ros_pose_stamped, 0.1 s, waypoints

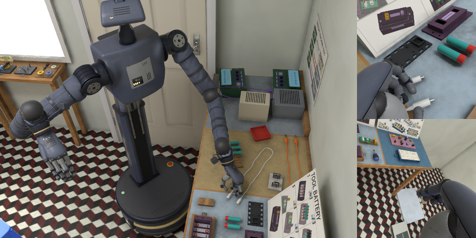R 379 -474 426, 0 0 -100, 100 0 0, 96, tips 15 -12 123, 21 106 124, 4 106 125, -13 107 122, -28 104 102. L 633 86 23, 8 -41 -91, -95 -31 6, 11, tips 17 -29 106, 17 -66 108, 6 -43 74, -10 -41 66, -21 -39 59. Base. Camera 1248 -531 1311, -62 39 -68, 59 81 -7
right_pose: {position: {x: 0.3789, y: -0.4738, z: 0.4260}, orientation: {x: -0.707, y: -0.707, z: 0.000, w: 0.000}}
right_gripper: {position: 0.0960}
right_thumb: {thumb_x: 0.0149, thumb_y: -0.0120, thumb_z: 0.1231}
right_index: {index_x: 0.0211, index_y: 0.1057, index_z: 0.1242}
right_middle: {middle_x: 0.0039, middle_y: 0.1063, middle_z: 0.1253}
right_ring: {ring_x: -0.0125, ring_y: 0.1067, ring_z: 0.1216}
right_little: {little_x: -0.0282, little_y: 0.1044, little_z: 0.1022}
left_pose: {position: {x: 0.6333, y: 0.0864, z: 0.0234}, orientation: {x: 0.793, y: -0.570, z: 0.155, w: 0.147}}
left_gripper: {position: 0.0111}
left_thumb: {thumb_x: 0.0171, thumb_y: -0.0285, thumb_z: 0.1061}
left_index: {index_x: 0.0173, index_y: -0.0658, index_z: 0.1082}
left_middle: {middle_x: 0.0062, middle_y: -0.0434, middle_z: 0.0741}
left_ring: {ring_x: -0.0098, ring_y: -0.0408, ring_z: 0.0658}
left_little: {little_x: -0.0211, little_y: -0.0394, little_z: 0.0592}
base: {forward: 0.0000, left: 0.0000, turn_left: 0.000}

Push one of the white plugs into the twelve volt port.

right_pose: {position: {x: 0.3789, y: -0.4737, z: 0.4263}, orientation: {x: -0.707, y: -0.707, z: 0.000, w: 0.000}}
left_pose: {position: {x: 0.6365, y: 0.0864, z: 0.0103}, orientation: {x: 0.792, y: -0.571, z: 0.157, w: 0.146}}
left_gripper: {position: 0.0117}
left_thumb: {thumb_x: 0.0170, thumb_y: -0.0286, thumb_z: 0.1061}
left_index: {index_x: 0.0171, index_y: -0.0662, index_z: 0.1081}
left_middle: {middle_x: 0.0062, middle_y: -0.0436, middle_z: 0.0744}
left_ring: {ring_x: -0.0098, ring_y: -0.0408, ring_z: 0.0654}
left_little: {little_x: -0.0217, little_y: -0.0395, little_z: 0.0581}
base: {forward: 0.0002, left: 0.0000, turn_left: 0.000}
